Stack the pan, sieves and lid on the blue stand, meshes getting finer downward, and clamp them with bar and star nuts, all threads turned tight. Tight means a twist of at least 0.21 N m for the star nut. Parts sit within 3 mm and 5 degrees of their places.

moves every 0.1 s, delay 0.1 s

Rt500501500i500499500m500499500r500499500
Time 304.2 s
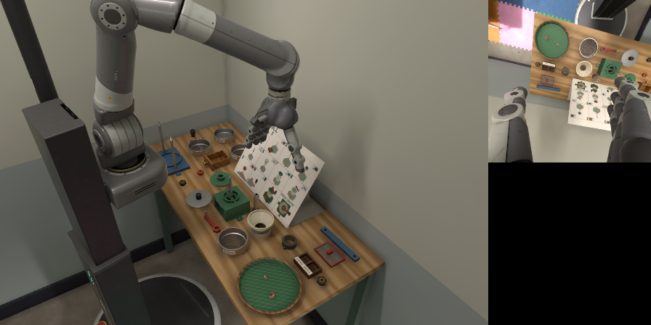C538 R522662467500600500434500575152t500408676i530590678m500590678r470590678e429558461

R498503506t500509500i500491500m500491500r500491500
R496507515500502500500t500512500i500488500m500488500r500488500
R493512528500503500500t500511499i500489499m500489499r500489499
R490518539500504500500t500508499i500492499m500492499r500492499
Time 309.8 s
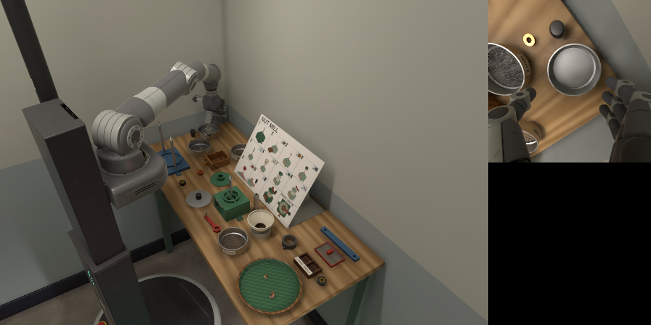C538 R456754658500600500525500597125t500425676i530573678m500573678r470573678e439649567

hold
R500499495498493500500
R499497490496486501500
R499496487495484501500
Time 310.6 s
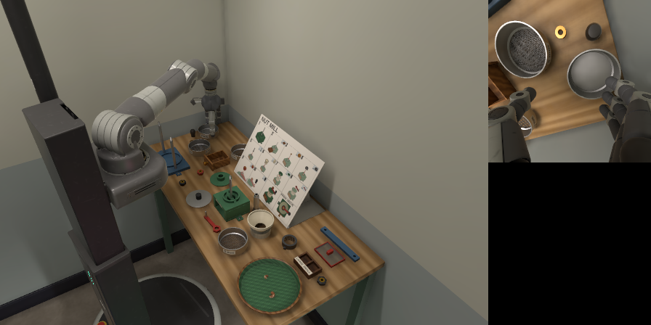C538 R455752650501599489489511599125t500425676i530573678m500573678r470573678e439647567

R499496487494483499500e498494500
R499498488494484499500
R498501489495485498500
R499506493497490499500
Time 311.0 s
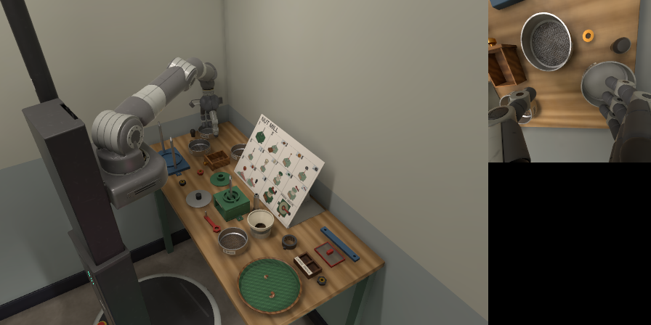C538 R455751645507598482465519592125t500425676i530573678m500573678r470573678e438644567

R500513495
R501518496499499500500
R502517497
R506511491
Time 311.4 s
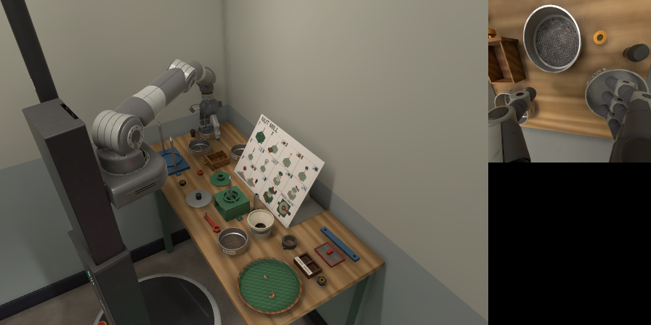C538 R456758643508598480461521590125t500425676i530573678m500573678r470573678e438648568

R512503484
R516499481
R516499481
R513500484
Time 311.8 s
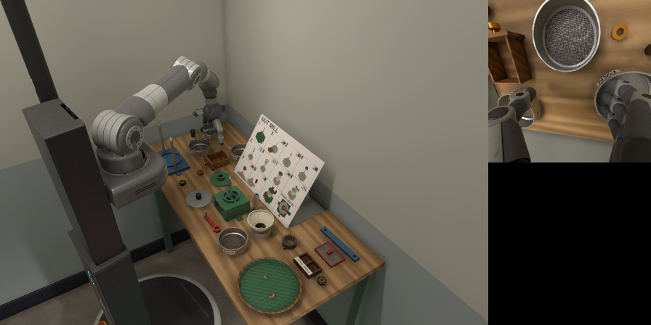C538 R462759636508598481461521590125t500425676i530573678m500573678r470573678e445641564

R509500488
R505500493
R503498497
R501490500
